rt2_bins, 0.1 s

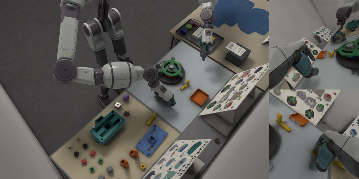R 661 -113 856, 1 1 -100, 98 19 1, 20, tips 24 30 133, 25 87 135, 9 54 93. L 618 261 968, 35 -32 -88, -65 59 -47, 18, tips 22 -31 153, 23 -85 155, 9 -54 92. Base. Camera 1150 -829 2249, -40 38 -83, 66 75 3

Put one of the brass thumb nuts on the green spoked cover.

0 127 127 127 128 128 128 212 128 128 128 128 128 128 128 128 128 128 128 128 128 128 128 215 128 128 128 128 128 128 128 128 128 128 128 128
